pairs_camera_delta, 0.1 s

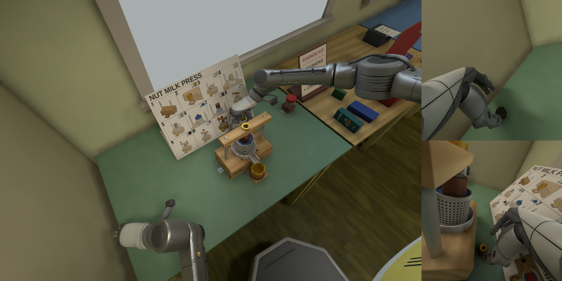R 125 -52 909, 2 77 64, -99 11 -11, 28, tips 14 20 134, 16 81 135, 6 47 80, -11 43 71. L -245 306 689, -17 43 89, 99 7 15, 59, tips 12 -13 134, 26 -88 136, 7 -89 136, -11 -43 71. Base. Camera 789, -7 -56 -83

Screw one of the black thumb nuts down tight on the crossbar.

R: position x=-3 y=+4 z=+2 rotation rx=+0.2 ry=+0.0 rz=+0.0 grip=+1 thumb thumb_x=+0 thumb_y=+0 thumb_z=+0 index index_x=+0 index_y=+0 index_z=+0 middle middle_x=+0 middle_y=+0 middle_z=+0 ring ring_x=+0 ring_y=+0 ring_z=+0 | L: position x=+0 y=+0 z=+0 grip=-1 thumb thumb_x=+0 thumb_y=-1 thumb_z=+0 index index_x=+0 index_y=+0 index_z=+0 middle middle_x=+0 middle_y=+0 middle_z=+0 ring ring_x=+0 ring_y=+0 ring_z=+0 | base forward=+0 left=+0 turn_left=+0.0
